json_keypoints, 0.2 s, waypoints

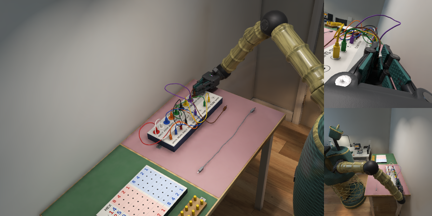R 760 -450 73, 31 95 7, 95 -32 2, 10. Base. Camera 189 974 1270, 37 -67 -65, -90 -42 -9
{"arm": {"points": [721.8, -564.1, 64.8, 745.4, -445.7, 72.6, 773.8, -455.2, 73.1]}, "base": [0.0, 0.0, 0.000]}

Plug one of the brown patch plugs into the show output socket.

{"arm": {"points": [722.0, -563.7, 56.0, 750.2, -446.8, 61.2, 769.2, -453.1, 61.4]}}
